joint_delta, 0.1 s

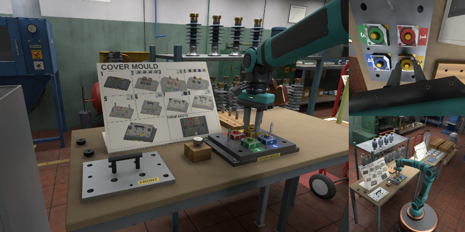R joints 28 -12 120 0 72 62, 467 -218 59, -1 0 -100, 100 0 -1, 30. Base. Camera 81 434 315, 75 -60 -30, -62 -78 1

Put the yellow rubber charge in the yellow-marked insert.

R500498502500496500512
